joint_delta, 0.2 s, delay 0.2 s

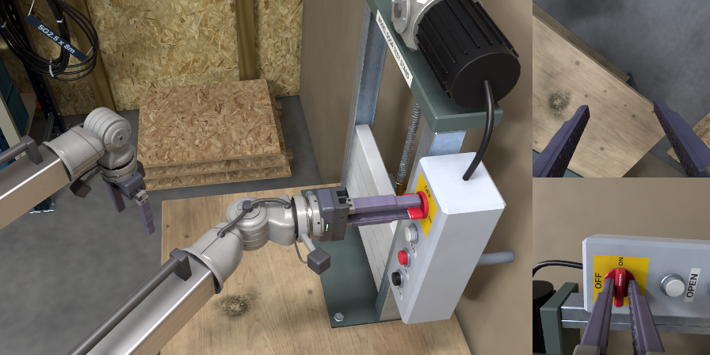R joints -2 155 186 -90 -45 2, 966 -312 468, 73 -68 0, 2 3 -100, 17. L joints 0 166 175 0 -90 0, 794 170 231, 0 0 -100, 0 100 0, 80. Torso joints 880. Camera 448 -478 1078, 52 44 -73, 64 -77 -1

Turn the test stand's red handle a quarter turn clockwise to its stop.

R494496496498494501538
